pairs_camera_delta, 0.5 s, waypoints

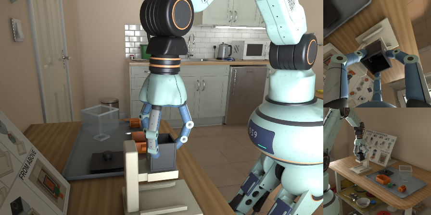R -1 76 479, -4 96 28, 67 23 -70, 53, tips 0 -36 146, 27 15 146, -32 18 146. Base. Camera 361, 1 -96 -28

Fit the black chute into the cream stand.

position x=+0 y=+1 z=+0 grip=+13 thumb thumb_x=+0 thumb_y=-8 thumb_z=+0 index index_x=+9 index_y=+5 index_z=+0 middle middle_x=-7 middle_y=+4 middle_z=+0
